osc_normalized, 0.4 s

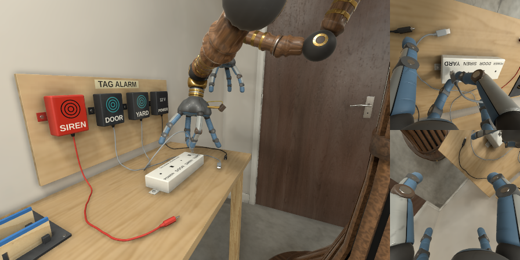R 585 43 291, 1 3 -100, 95 30 2, 195, tips 0 -110 179, 109 0 179, 0 109 179, -109 0 179. L 465 341 91, -11 24 -96, -95 26 18, 10, tips 0 14 178, 124 0 174, 0 -15 178, -116 0 177. Base. Camera -78 767 302, 75 -62 -23, -64 -77 -1

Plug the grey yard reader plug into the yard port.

[-0.003, 0.001, 0.001, 0.000, 0.000, 0.000, -1.00, 0.000, 0.000, 0.000, 0.000, 0.000, 0.000, 0.000, 0.000, 0.000, 0.000, 0.000, 0.000, 0.041, 0.018, -0.011, 0.196, -0.179, 0.710, 1.00, 0.000, 0.000, 0.000, 0.000, 0.000, 0.000, 0.000, 0.000, 0.000, 0.000, 0.000, 0.000, 0.000, 0.000, 0.000]
